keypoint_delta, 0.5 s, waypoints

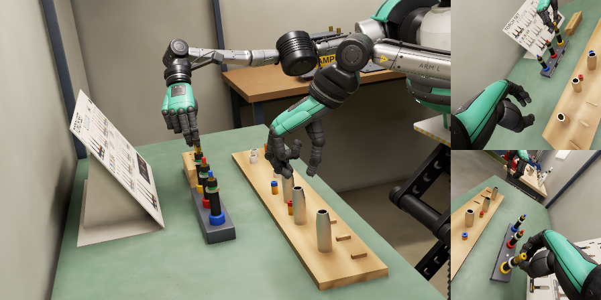R -121 375 1198, 7 100 -6, -3 -6 -100, 4, tips 16 37 124, 24 61 126, 6 50 125, -10 43 56, -22 42 51. L 84 340 853, 0 100 0, 95 0 -31, 23, tips 15 -27 124, 24 -66 126, 7 -65 126, -10 -40 66, -21 -39 59. Base. Camera 519, -4 32 95, 99 12 0

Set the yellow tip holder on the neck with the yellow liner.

R503500501500500495500501504t501506498i499494498m500500500r500500500l501500501 L500500500496500501504500499m500500500r500500500l500499499 B500500500
